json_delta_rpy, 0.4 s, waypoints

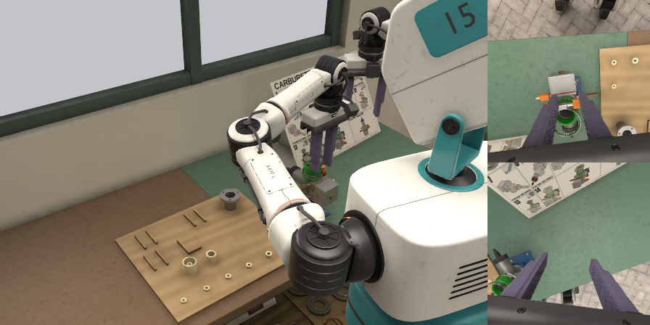R 622 -211 249, 0 0 -100, -28 -96 0, 74. L 505 -25 189, 0 -1 -100, -32 95 0, 36. Base. Camera -437 557 914, 78 -30 -55, -36 -93 1

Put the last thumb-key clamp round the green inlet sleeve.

{"right": {"position": {"x": -0.3, "y": -0.1, "z": 0.3}}, "left": {"position": {"x": -1.8, "y": -0.7, "z": -17.6}, "rotation": {"roll": 0.0, "pitch": 0.0, "yaw": 0.4}, "grip": 0.21}}
